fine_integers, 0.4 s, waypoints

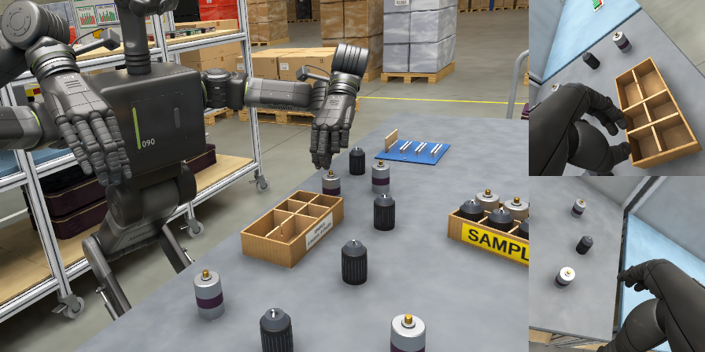R 498 -306 252, 0 1 -100, 100 0 0, 96, tips 15 -12 123, 21 106 124, 4 106 125, -13 107 122, -28 104 102. L 542 130 135, 0 -8 -100, -37 93 -7, 15, tips 15 -32 124, 24 -62 126, 6 -62 125, -10 -40 62, -22 -39 57. Base. Camera 1139 -531 456, -72 59 -36, 66 75 -9
49778,-30582,25162,-22170,-22214,-107,9600,1497,-1202,12307,2110,10563,12425,396,10632,12533,-1254,10667,12163,-2815,10435,10223,54221,12976,13473,5823,-30693,1211,1511,1498,-3198,12432,2372,-6211,12562,623,-6206,12514,-1019,-4019,6164,-2172,-3858,5704,0,0,0

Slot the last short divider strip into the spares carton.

49752,-30398,25244,-22184,-22229,-82,9600,1492,-1200,12307,2112,10562,12425,393,10631,12533,-1256,10666,12164,-2816,10434,10224,49818,27200,13720,11601,-28981,1013,1493,1521,-3205,12434,2298,-6178,12567,691,-6192,12512,-1010,-4027,6560,-2072,-3858,5904,2,-11,1
